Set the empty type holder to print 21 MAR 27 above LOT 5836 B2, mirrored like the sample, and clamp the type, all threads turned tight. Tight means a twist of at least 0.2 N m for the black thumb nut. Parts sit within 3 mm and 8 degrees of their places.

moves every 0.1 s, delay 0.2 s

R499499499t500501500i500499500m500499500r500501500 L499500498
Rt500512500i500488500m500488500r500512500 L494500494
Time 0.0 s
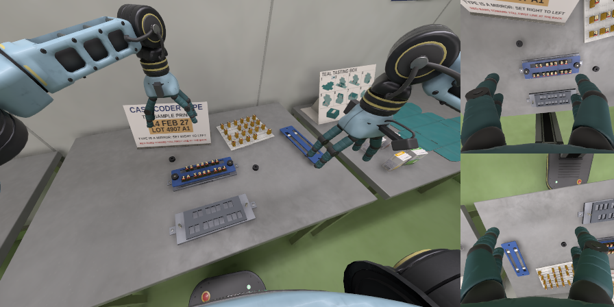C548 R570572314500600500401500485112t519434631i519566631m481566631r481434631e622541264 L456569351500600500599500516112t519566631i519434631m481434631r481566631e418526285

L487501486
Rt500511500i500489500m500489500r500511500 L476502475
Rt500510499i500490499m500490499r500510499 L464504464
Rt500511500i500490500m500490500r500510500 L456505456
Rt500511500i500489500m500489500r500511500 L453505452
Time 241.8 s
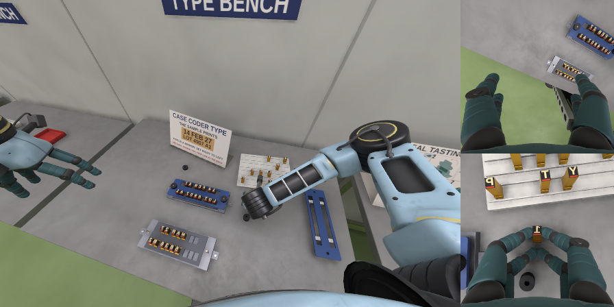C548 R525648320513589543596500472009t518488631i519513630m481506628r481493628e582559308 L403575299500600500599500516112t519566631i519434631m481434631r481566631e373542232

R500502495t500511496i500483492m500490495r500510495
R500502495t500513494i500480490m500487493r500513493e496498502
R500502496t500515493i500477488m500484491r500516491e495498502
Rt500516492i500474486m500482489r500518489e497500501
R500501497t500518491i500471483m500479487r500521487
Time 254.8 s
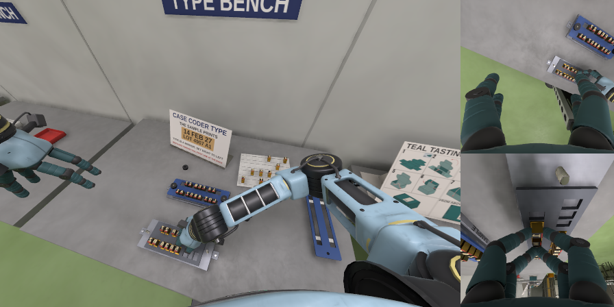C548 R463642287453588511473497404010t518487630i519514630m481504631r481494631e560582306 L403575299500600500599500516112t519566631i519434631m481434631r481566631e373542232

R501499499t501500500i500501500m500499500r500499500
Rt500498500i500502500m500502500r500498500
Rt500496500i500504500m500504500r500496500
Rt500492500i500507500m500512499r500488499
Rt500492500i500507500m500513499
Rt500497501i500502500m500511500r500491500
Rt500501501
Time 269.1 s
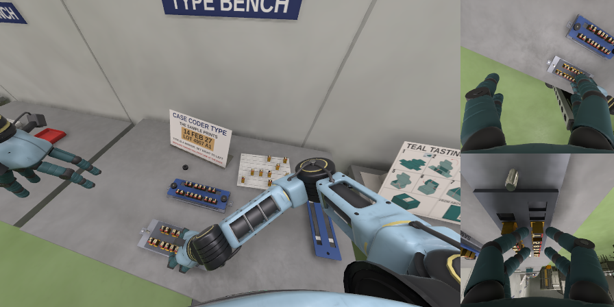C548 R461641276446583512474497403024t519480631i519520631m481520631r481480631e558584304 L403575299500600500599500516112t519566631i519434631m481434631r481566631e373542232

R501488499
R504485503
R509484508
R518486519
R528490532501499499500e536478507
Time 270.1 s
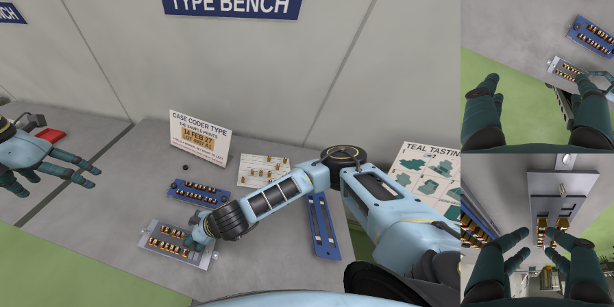C548 R473634290447584512475498403024t519480631i519520631m481520631r481480631e574574307 L403575299500600500599500516112t519566631i519434631m481434631r481566631e373542232

R545500552e539475487
R545500552e534474487
R545499553501499499500e530478486
R545499553
R545499552500498498500
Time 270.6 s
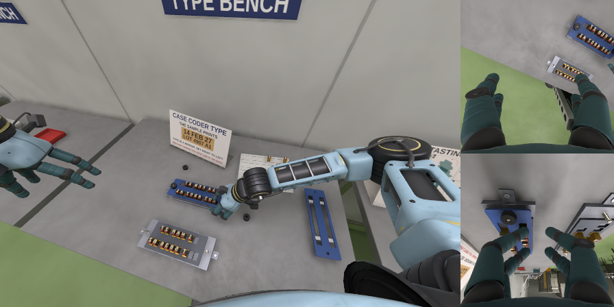C548 R493634314448585510478498403024t519480631i519520631m481520631r481480631e595561301 L403575299500600500599500516112t519566631i519434631m481434631r481566631e373542232

R545500552
R545500552500498498500
R545499552
R545499552501499499500
R545499551501499499500
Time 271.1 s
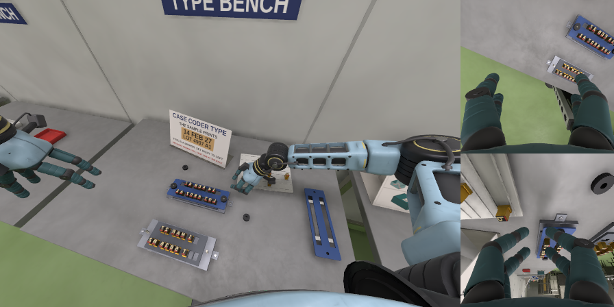C548 R512634337449586509480498402024t519480631i519520631m481520631r481480631e602558296 L403575299500600500599500516112t519566631i519434631m481434631r481566631e373542232

R545500551501498498500
R545500551
R545500552501499498500
R543501550501499499500
R540502546501499498500
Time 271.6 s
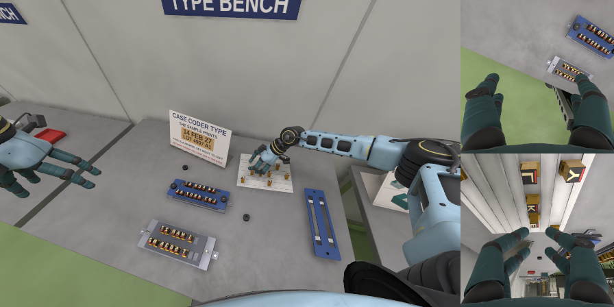C548 R532634359451587508482499402024t519480631i519520631m481520631r481480631e601561296 L403575299500600500599500516112t519566631i519434631m481434631r481566631e373542232

R533505537
R524507527
R514510516
R507511507
R503512502
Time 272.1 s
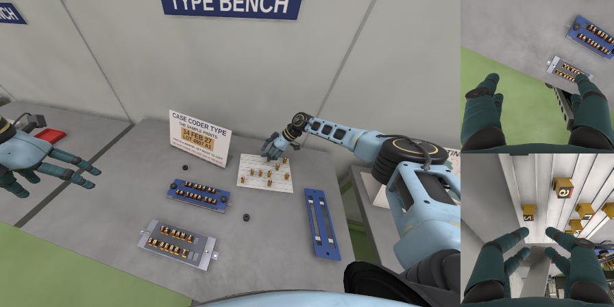C548 R546636376451587508483499401024t519480631i519520631m481520631r481480631e592565301 L403575299500600500599500516112t519566631i519434631m481434631r481566631e373542232

R501512499
R500511499
R500510499
R500507499
hold
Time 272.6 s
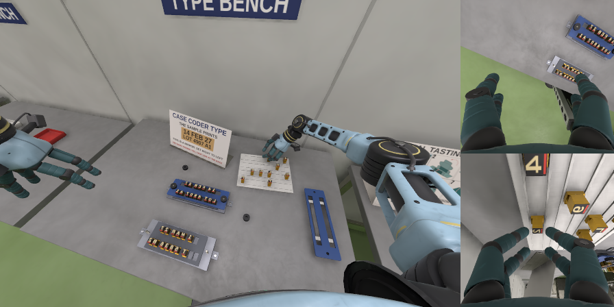C548 R548641377452587508483500401024t519480631i519520631m481520631r481480631e590567302 L403575299500600500599500516112t519566631i519434631m481434631r481566631e373542232

hold
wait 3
R499499498
hold
R499499498500499500500
hold
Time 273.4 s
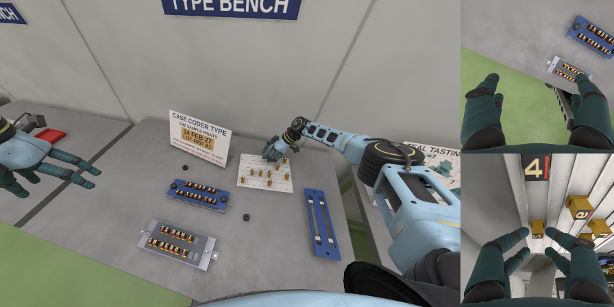C548 R547643377452587508483500401024t519480631i519520631m481520631r481480631e590568302 L403575299500600500599500516112t519566631i519434631m481434631r481566631e373542232

hold
hold
Rt500504500i500495500m500496500r500504500
hold
Rt500504500i500495500r500504500
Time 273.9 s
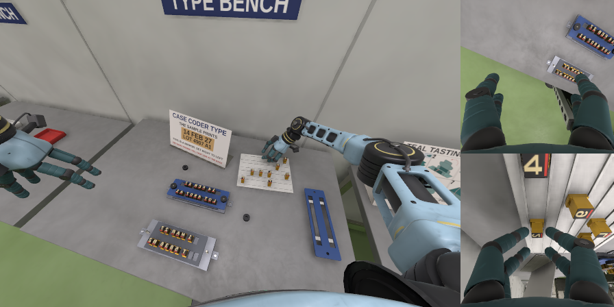C548 R547643377452587508484500401022t519481631i519519631m481520631r481481631e589568302 L403575299500600500599500516112t519566631i519434631m481434631r481566631e373542232

Rt500504500i500495500m500496500r500504500
Rt500504500i500495500m500496500r500504500
Rt500499500i500499500r500504500
Rt500499500m500496500r500504500
Rm500496501r500504501
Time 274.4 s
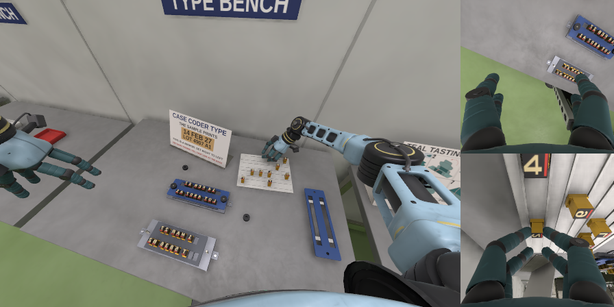C548 R547643377452587508484500401013t519485631i519515632m481514631r481486631e589568302 L403575299500600500599500516112t519566631i519434631m481434631r481566631e373542232

Rr500504500
Rm500496500r500504500
Rm500495500r500505500
Rm500494500r500505500
Rt500503499i500494498m500496498r500503498
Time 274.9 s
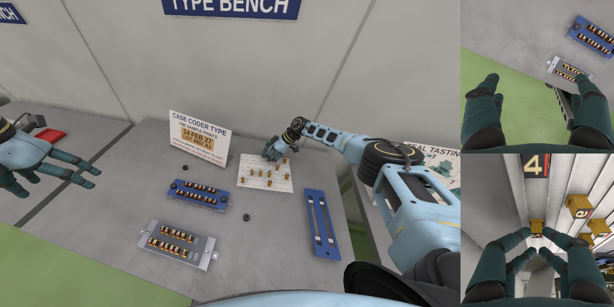C548 R547643377452587508484500401015t519484631i519515631m481509631r481492631e589568302 L403575299500600500599500516112t519566631i519434631m481434631r481566631e373542232

Rt500509497i500486495m500489494r500511494
Rt500514494i500478490m500481489r500518489
Rt500515493i500478489m500480488r500520488
R501497499i500478489
R501488499t500514494
R500477498
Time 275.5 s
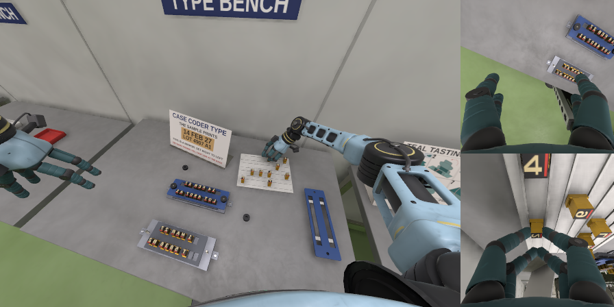C548 R547643377452587508484500401010t519486630i519513631m481505630r481495630e589568302 L403575299500600500599500516112t519566631i519434631m481434631r481566631e373542232

R494469492
R487467483500501500500
R476474470e523481489
R466483458500502500500e523482487
R459491450
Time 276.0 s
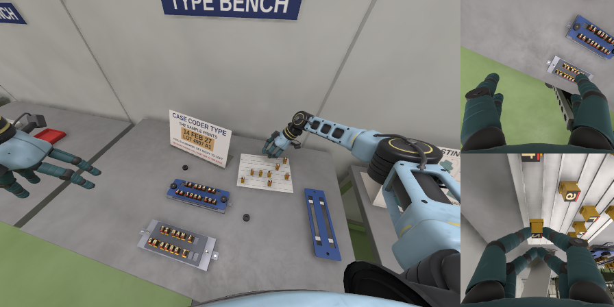C548 R545633374452588508483500401010t519486630i519513631m481505630r481495630e596561299 L403575299500600500599500516112t519566631i519434631m481434631r481566631e373542232

R456496446499502501500
R455499445499502501500
R454499445
R454500445500501501500
R454499445500501501500
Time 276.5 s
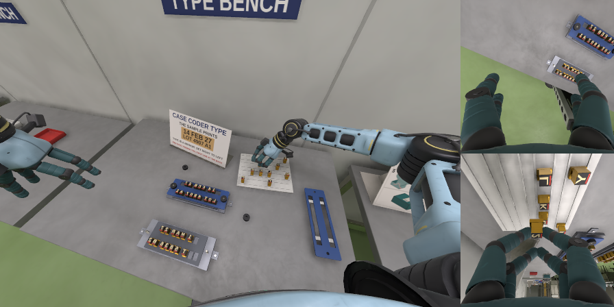C548 R529630356453588510480500402010t519486630i519513631m481505630r481495630e602557295 L403575299500600500599500516112t519566631i519434631m481434631r481566631e373542232

R454499445499502501500
R455499446499502501500e485496512
R455499446499502500500
R455499446
R455499445500502501500
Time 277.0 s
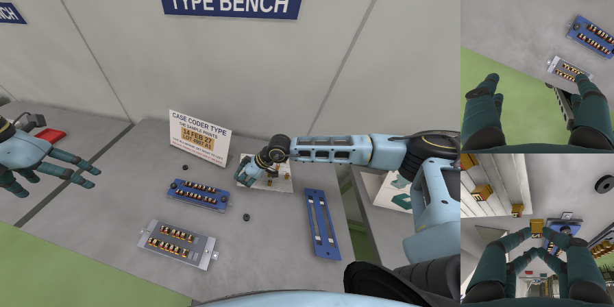C548 R507630332453588511477500403010t519486630i519513631m481505630r481495630e599555298 L403575299500600500599500516112t519566631i519434631m481434631r481566631e373542232

R456499446500502501500
R456499446500502501500
R456500446499502501500e455515518
R455499446499502501500e450515517
R456500447499502501500e446516514
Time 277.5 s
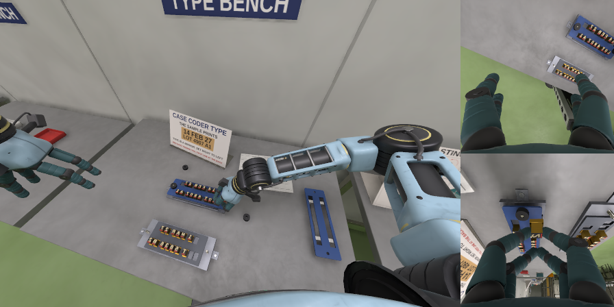C548 R488630310453588513475501403010t519486630i519513631m481505630r481495630e585560306 L403575299500600500599500516112t519566631i519434631m481434631r481566631e373542232

R459502450500502500500
R464505456500502500500
R474510467
R484513478500501501500
R493510488
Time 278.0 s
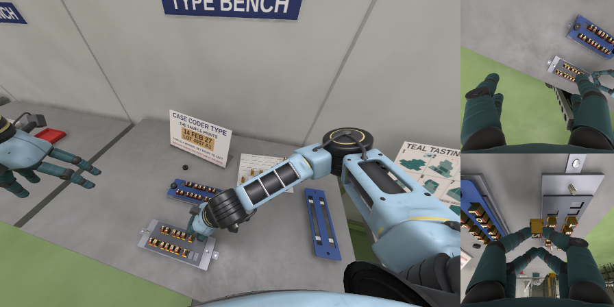C548 R470631290454588514472500404010t519486630i519513631m481505630r481495630e563568310 L403575299500600500599500516112t519566631i519434631m481434631r481566631e373542232

hold
hold
R501500499t500513495i500477488
hold
hold
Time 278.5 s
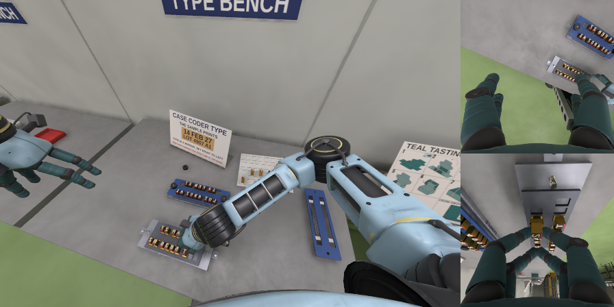C548 R467634286453587514471500404010t519486630i519513631m481505630r481495630e560571310 L403575299500600500599500516112t519566631i519434631m481434631r481566631e373542232

hold
hold
R502500500
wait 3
R502505499498499500500
R502510499496498500500
R502514499
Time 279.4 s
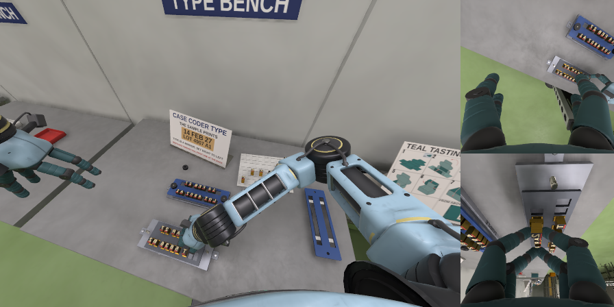C548 R467635286453587513471500404010t519486630i519512631m481505630r481495630e561571310 L403575299500600500599500516112t519566631i519434631m481434631r481566631e373542232

R502514500e500503499
R501512499499500500500
R501510499
R501508499
R501506499
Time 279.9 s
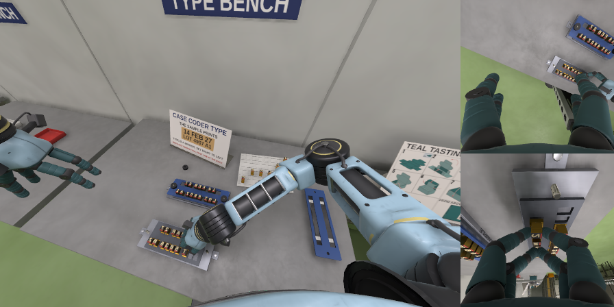C548 R467640286453588510473496404010t519486630i519512631m481505630r481495630e561573309 L403575299500600500599500516112t519566631i519434631m481434631r481566631e373542232

hold
hold
hold
R501500499t500510496i500482491m500485492r500515492
Rt500503499i500494498m500495498r500505498
Rt500499500i500501500m500501500r500499500
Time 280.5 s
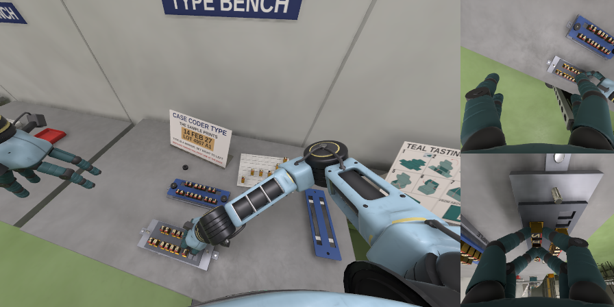C548 R467642286453588510473496404010t519486630i519512631m481505630r481495630e561574309 L403575299500600500599500516112t519566631i519434631m481434631r481566631e373542232

Rt500497500i500503500m500503500r500497500
Rt500495500i500505500m500505500r500495500
Rt500493500i500507499m500511500r500489500
Rt500495501i500505500m500511501r500489501
Rt500499501r500491501
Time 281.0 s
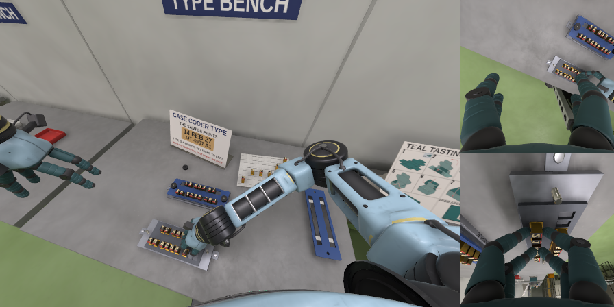C548 R467642286453588510473496404020t519481630i519517631m481511630r481489630e561574309 L403575299500600500599500516112t519566631i519434631m481434631r481566631e373542232

R502499499
R502498499
R501497500
R501496500m500501500r500499500
R501495500
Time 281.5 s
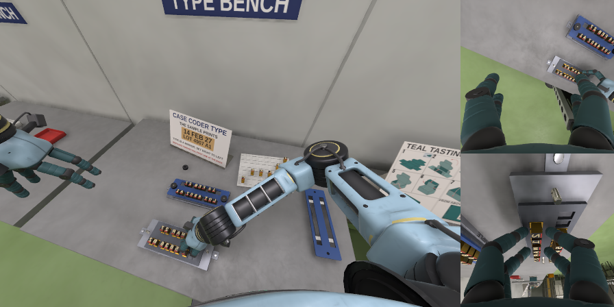C548 R467642286453588510473496404024t519480631i519520631m481519631r481481631e561574309 L403575299500600500599500516112t519566631i519434631m481434631r481566631e373542232

R501491499
R502487499
R507483503
R514483508500499500500
R528487517500498500500e532482501
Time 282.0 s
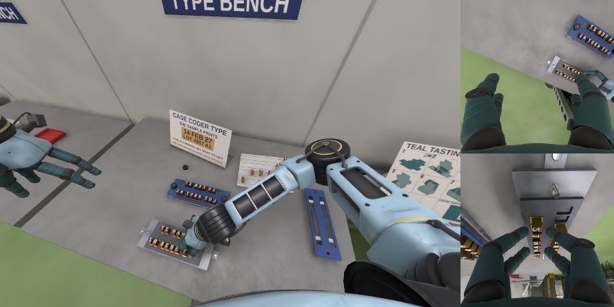C548 R468638286453588510473496404024t519480631i519520631m481520631r481480631e562572309 L403575299500600500599500516112t519566631i519434631m481434631r481566631e373542232

R541491526501497500500e548477498
R550495533501497500500e557477492
R554498536501497500500e560475487
R555499536501497500500
R555500536501497500500
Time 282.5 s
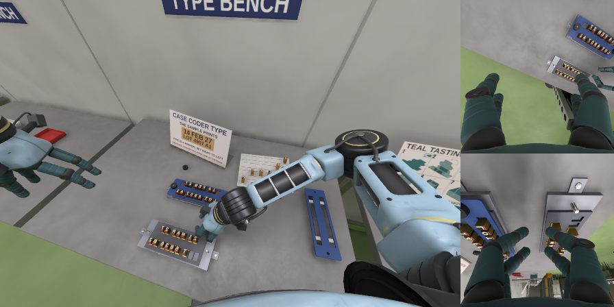C548 R484634297453588509476497403024t519480631i519520631m481520631r481480631e581563307 L403575299500600500599500516112t519566631i519434631m481434631r481566631e373542232

R555499536500497500500
R556500537500497500500e546481471
R556500537501497500500e539483471
R556500537501497500500
R555499537501497500500
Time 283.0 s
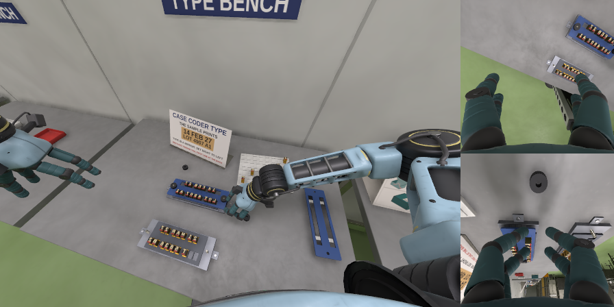C548 R507634312452588507481497402024t519480631i519520631m481520631r481480631e602555296 L403575299500600500599500516112t519566631i519434631m481434631r481566631e373542232

R555499537501497499500
R555500537501497499500
R556500536501496499500
R555500536501496500500
R555499537501496500500
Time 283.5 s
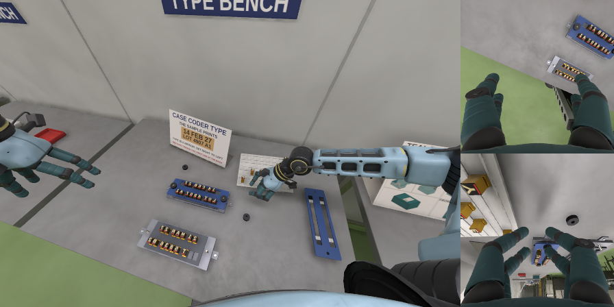C548 R531634328452588506485498401024t519480631i519520631m481520631r481480631e613553284 L403574299500600500599500516112t519566631i519434631m481434631r481566631e373542232

R555500537501497500500
R555500536501497500500e502499497
R551501533502497500500
R545502529
R534506522501498499500
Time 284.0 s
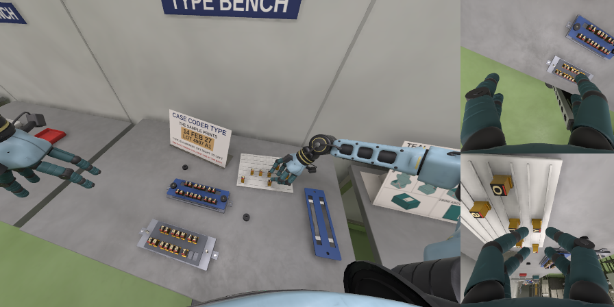C548 R554634343451587504490499401024t519480631i519520631m481520631r481480631e615554280 L403575299500600500599500516112t519566631i519434631m481434631r481566631e373542232

R523508515
R513510508
R506510503
R501511501
R500512499
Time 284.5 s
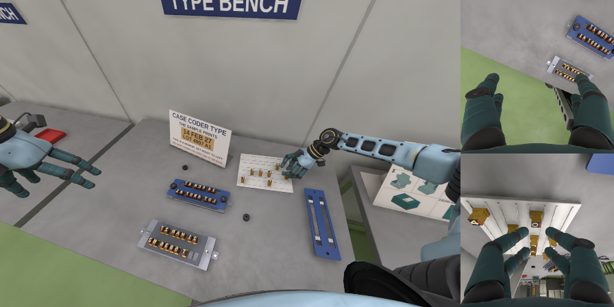C548 R564638350451587503492499400024t519480631i519520631m481520631r481480631e614556283 L403575299500600500599500516112t519566631i519434631m481434631r481566631e373542232

R500511499
R500509499
hold
hold
hold
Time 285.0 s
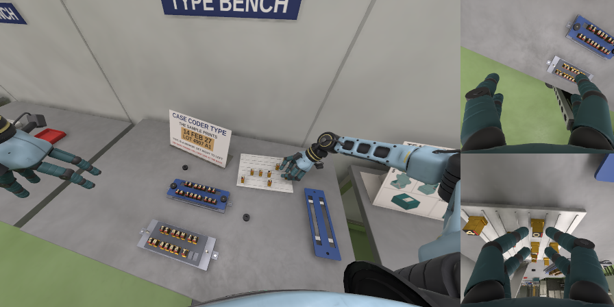C548 R564642350452587504492500400024t519480631i519520631m481520631r481480631e612557284 L403575299500600500599500516112t519566631i519434631m481434631r481566631e373542232

hold
hold
hold
R499499499
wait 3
Rt500506500i500495500m500495500r500505500
hold
Rt500506500i500495500m500495500r500505500
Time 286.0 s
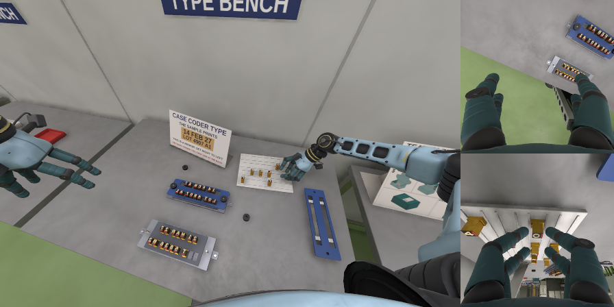C548 R564642350452587504492500400023t519481631i519520631m481519631r481481631e612557284 L403575299500600500599500516112t519566631i519434631m481434631r481566631e373542232

Rt500506500i500495500m500494500r500505500
Rt500506500i500495500m500495500r500505500
Rt500501500i500500499m500495500r500505500
Ri500500499m500494500r500505500
Rm500495500r500505500
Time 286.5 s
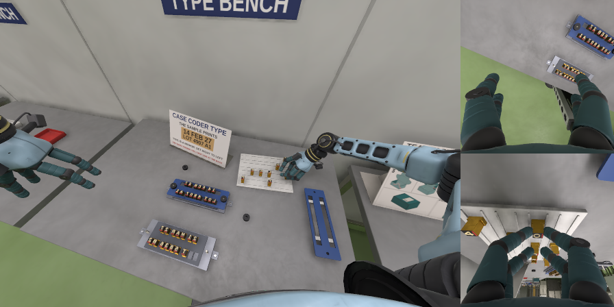C548 R564642350452587504492500400013t519487632i519516632m481511631r481488631e613557284 L403575299500600500599500516112t519566631i519434631m481434631r481566631e373542232

Rm500494500r500505500
Rt500503499m500499500r500501500
Rt500508497i500490497m500492496r500508496
Rt500514494i500482493m500484491r500516491
R500497498t500516492i500476489m500479487r500521487
R500488498r500520488
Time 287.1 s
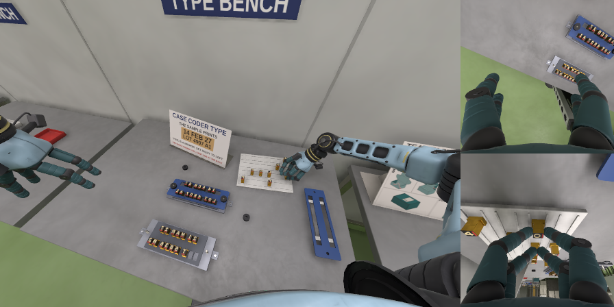C548 R564642350452587504492500400012t519488631i519516631m481506631r481493631e612557284 L403575299500600500599500516112t519566631i519434631m481434631r481566631e373542232

R499477498t500514494
R492470493r500519489
R483468486
R469475475500501500500
R457484466500502500500
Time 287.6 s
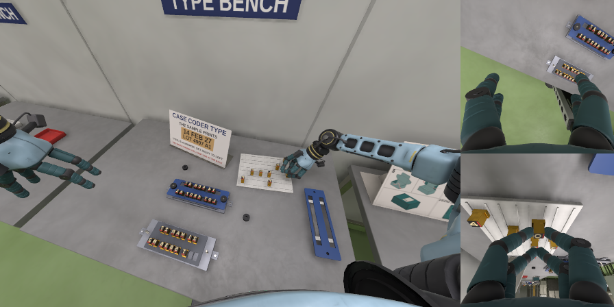C548 R563637349452588504492500400010t519489631i519516631m481505630r481494630e614555282 L403575299500600500599500516112t519566631i519434631m481434631r481566631e373542232

R449492459500503501500
R446496457e501496500
R445498455500502501500
R444499455500502501500
R444499455499503501500
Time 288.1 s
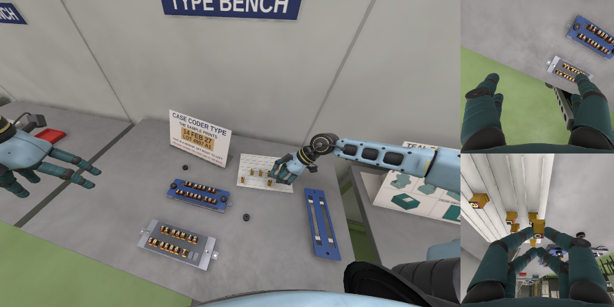C548 R543630335452588506488500401010t519489631i519516631m481505630r481494630e617553278 L403575299500600500599500516112t519566631i519434631m481434631r481566631e373542232

R444499455499503501500
R445499455499503501500
R445499455500503501500e473500532
R445499455
R445499455500503501500
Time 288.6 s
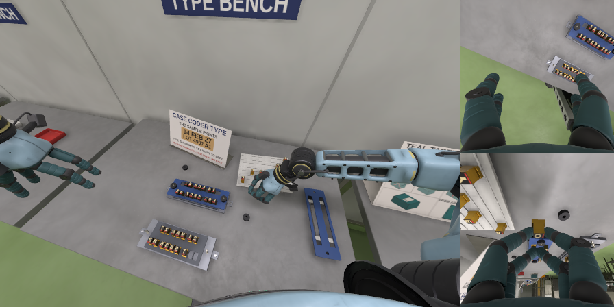C548 R519630317452588508484500401010t519489631i519516631m481505630r481494630e610553287 L403575299500600500599500516112t519566631i519434631m481434631r481566631e373542232

R445499455499503501500
R445499455499503501500e448517536
R445499455499503501500e440521533
R445499456500503501500i500476488e434522529
R445499456500503501500e430524523
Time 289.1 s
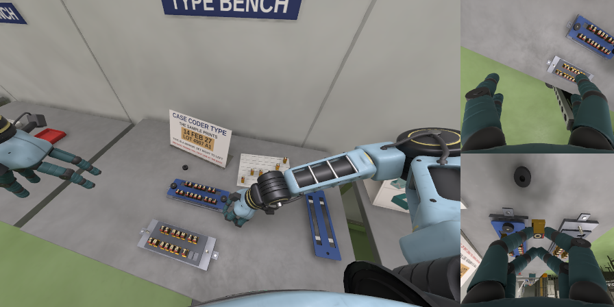C548 R496630298453588509481500402010t519489631i519516631m481505630r481494630e591558303 L403575299500600500599500516112t519566631i519434631m481434631r481566631e373542232

R446499456500503501500e426525515
R449501458500503501500e430524508
R455504462e437523501
R467509472500502501500e453519497
R479512481
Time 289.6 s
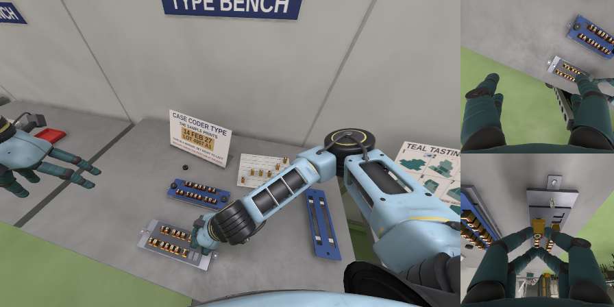C548 R473630281453588511477500403010t519489631i519515631m481505630r481494630e562568310 L403575299500600500599500516112t519566631i519434631m481434631r481566631e373542232

R490510490
hold
R500501499500500500500
hold
hold
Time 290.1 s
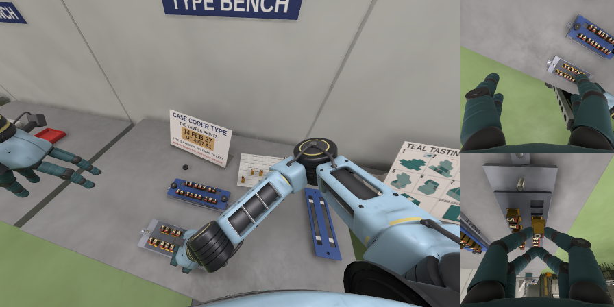C548 R465634275453587512475500403010t519489631i519515631m481505630r481494630e554572309 L403575299500600500599500516112t519566631i519434631m481434631r481566631e373542232

hold
R502500499
R502501499
R503506501498499501500
R503511502496499502500
R502515502496499502500
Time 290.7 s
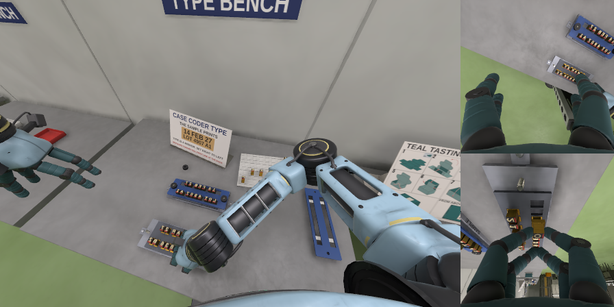C548 R465634275453587512475500403010t519489631i519515631m481505630r481494630e554573309 L403575299500600500599500516112t519566631i519434631m481434631r481566631e373542232

R502515501
R502513500
R502510499
R501508500
R501506500
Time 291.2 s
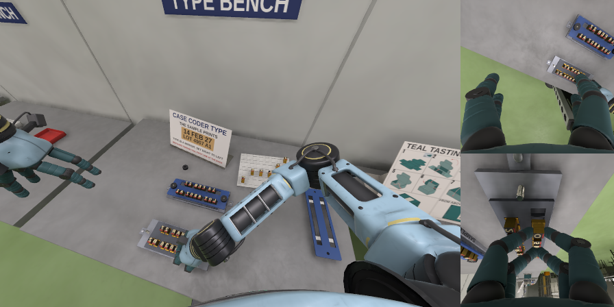C548 R465640275451587508476496403010t519489631i519515631m481505630r481494630e557576308 L403575299500600500599500516112t519566631i519434631m481434631r481566631e373542232

hold
hold
hold
R502504499t500513495
hold
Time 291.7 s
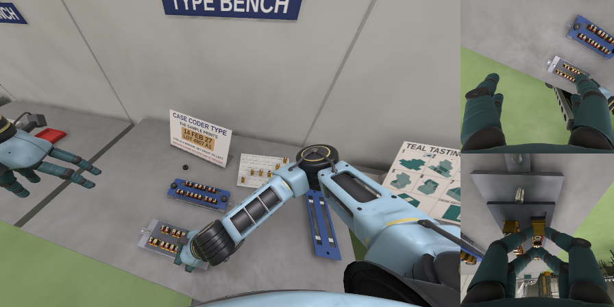C548 R465641276451587508476496403010t519489631i519515631m481505630r481494630e557576308 L403575299500600500599500516112t519566631i519434631m481434631r481566631e373542233

hold
R502497499
R502491499e499492503
R502482500
R501477500
